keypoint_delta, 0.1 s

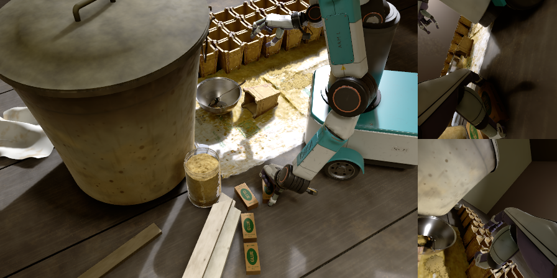R 157 952 1423, -57 82 7, -81 -57 11, 56, tips 15 12 122, 23 83 123, 7 83 123, -9 32 78, -18 32 70. L 152 1185 886, -36 93 1, -5 -1 -100, 93, tips 15 10 122, 24 -104 119, 6 -105 123, -8 -31 78, -18 -32 70. Camera 1204, -3 72 69, 100 4 0

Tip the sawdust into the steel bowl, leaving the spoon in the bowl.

R500500500504503499496498500t500499500m500500500r500500499l500500500 L500500500501500505500500494t500492500i500506502m500507500r500500500l500500500
